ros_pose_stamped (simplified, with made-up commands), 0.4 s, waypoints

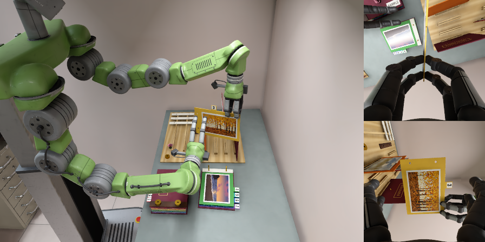R 540 -27 248, 31 95 0, 0 0 100, 126, tips 18 -88 138, 18 88 138, -18 88 138, -18 -88 138. L 677 7 315, 0 -2 -100, 46 89 -2, 0, tips 19 7 145, 18 -6 146, -18 -6 146, -18 6 146. Base. Camera 465 -847 904, 0 82 -57, 100 -5 -7
right_pose: {position: {x: 0.5398, y: -0.0269, z: 0.2478}, orientation: {x: 0.110, y: 0.698, z: 0.699, w: 0.111}}
right_gripper: {position: 0.1261}
right_thumb: {thumb_x: 0.0183, thumb_y: -0.0881, thumb_z: 0.1376}
right_index: {index_x: 0.0184, index_y: 0.0876, index_z: 0.1375}
right_middle: {middle_x: -0.0184, middle_y: 0.0876, middle_z: 0.1381}
right_ring: {ring_x: -0.0184, ring_y: -0.0882, ring_z: 0.1376}
left_pose: {position: {x: 0.6770, y: 0.0069, z: 0.3145}, orientation: {x: 0.235, y: 0.972, z: -0.009, w: 0.005}}
left_gripper: {position: 0.0000}
left_thumb: {thumb_x: 0.0185, thumb_y: 0.0067, thumb_z: 0.1455}
left_index: {index_x: 0.0184, index_y: -0.0059, index_z: 0.1461}
left_middle: {middle_x: -0.0184, middle_y: -0.0064, middle_z: 0.1459}
left_ring: {ring_x: -0.0184, ring_y: 0.0060, ring_z: 0.1462}
base: {forward: 0.0000, left: 0.0000, turn_left: 0.000}

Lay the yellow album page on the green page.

right_pose: {position: {x: 0.5398, y: -0.0271, z: 0.2477}, orientation: {x: 0.110, y: 0.698, z: 0.699, w: 0.111}}
right_thumb: {thumb_x: 0.0183, thumb_y: -0.0889, thumb_z: 0.1373}
right_middle: {middle_x: -0.0184, middle_y: 0.0875, middle_z: 0.1381}
right_ring: {ring_x: -0.0184, ring_y: -0.0879, ring_z: 0.1381}
left_pose: {position: {x: 0.6623, y: -0.0525, z: 0.3146}, orientation: {x: 0.159, y: 0.987, z: -0.022, w: -0.003}}
left_gripper: {position: 0.0004}
left_thumb: {thumb_x: 0.0185, thumb_y: -0.0050, thumb_z: 0.1392}
left_index: {index_x: 0.0184, index_y: 0.0124, index_z: 0.1365}
left_middle: {middle_x: -0.0184, middle_y: 0.0111, middle_z: 0.1368}
left_ring: {ring_x: -0.0184, ring_y: -0.0131, ring_z: 0.1362}
